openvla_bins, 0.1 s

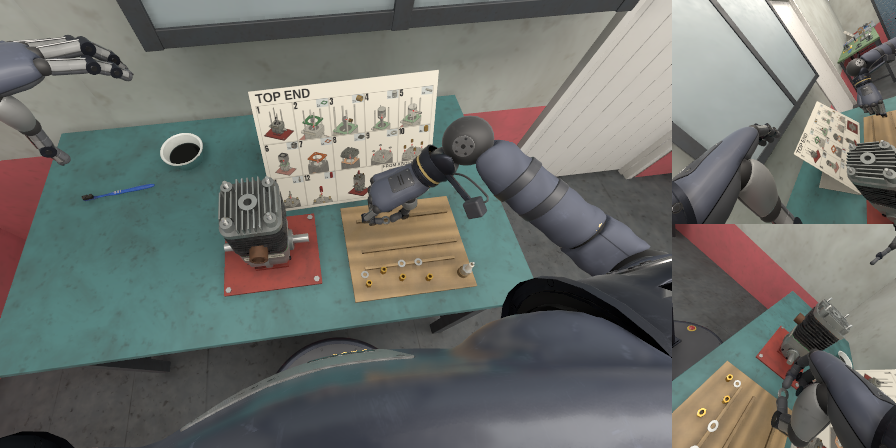R 98 -6 640, -1 46 89, -98 18 -11, 5, tips 18 32 107, 18 59 108, 7 45 62, -10 43 56, -22 41 51. L -317 -141 418, 29 14 95, -63 77 8, 96, tips 15 23 117, 21 -116 117, 4 -117 119, -12 -118 115, -28 -114 94. Base. Head -16 63. Camera 733, 0 -45 -89

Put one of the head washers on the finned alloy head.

112 121 118 128 129 129 0 128 128 128 128 128 128 128 128 128 128 128 128 128 128 128 128 128 128 128 128 128 255 128 128 128 128 128 128 128 128 128 128 128 128 128 128 128 128 128 128 128 128
